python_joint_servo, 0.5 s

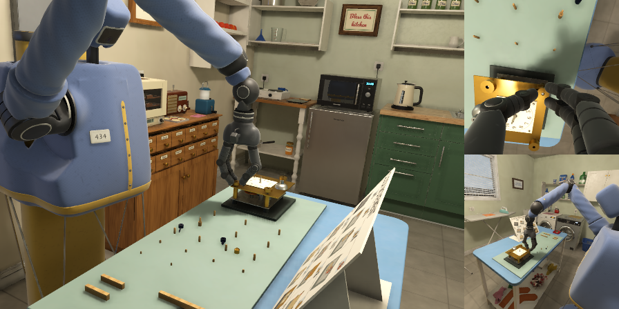R joints 134 7 -113 116 -55 32 7, 570 129 104, -1 0 -100, -98 -22 1, 11, tips 0 -18 176, 15 15 177, -15 16 178. Torso joints 454. Base. Camera 1141 -782 472, -53 81 -26, 82 57 8
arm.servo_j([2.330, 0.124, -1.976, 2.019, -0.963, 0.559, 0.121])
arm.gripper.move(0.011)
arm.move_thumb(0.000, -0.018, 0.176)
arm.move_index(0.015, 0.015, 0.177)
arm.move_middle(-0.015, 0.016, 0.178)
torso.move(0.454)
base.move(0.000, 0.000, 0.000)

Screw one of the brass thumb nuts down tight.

arm.servo_j([2.254, 0.151, -1.885, 2.020, -1.083, 0.517, 1.088])
arm.gripper.move(0.000)
arm.move_thumb(0.000, -0.011, 0.173)
arm.move_index(0.015, 0.011, 0.177)
arm.move_middle(-0.015, 0.013, 0.176)
